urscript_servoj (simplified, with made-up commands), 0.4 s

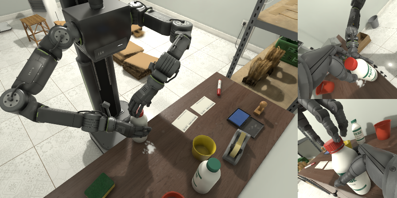R joints 34 61 -54 109 -76 15 -148, 510 -131 911, -1 93 -38, 100 1 0, 81, tips 13 -12 102, 17 93 103, 3 90 105, -11 89 101, -23 84 88. L joints 90 8 -85 72 112 -62 -39, 508 -131 997, 1 -6 -100, 15 99 -6, 59, tips 14 -3 104, 21 -74 105, 3 -77 105, -11 -72 103, -24 -74 92. Torso joints 682. Camera 862 -411 1536, -50 46 -73, 67 74 1
right: servoj([0.6014, 1.0729, -0.9445, 1.9078, -1.3225, 0.2610, -2.5792])
right: rq_move(0)
right: set_thumb([0.013, -0.012, 0.102])
right: set_index([0.017, 0.093, 0.103])
right: set_middle([0.003, 0.090, 0.105])
right: set_ring([-0.011, 0.089, 0.101])
right: set_little([-0.023, 0.084, 0.088])
left: servoj([1.5730, 0.1387, -1.4792, 1.2633, 1.9517, -1.0754, -0.6865])
left: rq_move(68)
left: set_thumb([0.014, -0.003, 0.104])
left: set_index([0.021, -0.074, 0.105])
left: set_middle([0.003, -0.077, 0.105])
left: set_ring([-0.011, -0.072, 0.103])
left: set_little([-0.024, -0.074, 0.092])
set_torso([0.682])

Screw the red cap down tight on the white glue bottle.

right: servoj([0.5057, 1.1267, -0.7850, 1.8928, -1.1248, 0.3553, -2.7602])
right: set_thumb([0.012, -0.022, 0.096])
right: set_index([0.018, 0.102, 0.097])
right: set_middle([0.003, 0.100, 0.099])
right: set_ring([-0.011, 0.101, 0.096])
right: set_little([-0.023, 0.096, 0.079])
left: servoj([1.6025, 0.3942, -1.4325, 1.5900, 1.8903, -0.8737, -0.5359])
left: rq_move(63)
left: set_thumb([0.013, -0.003, 0.104])
left: set_index([0.018, -0.076, 0.105])
left: set_middle([0.004, -0.076, 0.106])
left: set_ring([-0.011, -0.076, 0.103])
left: set_little([-0.023, -0.077, 0.091])
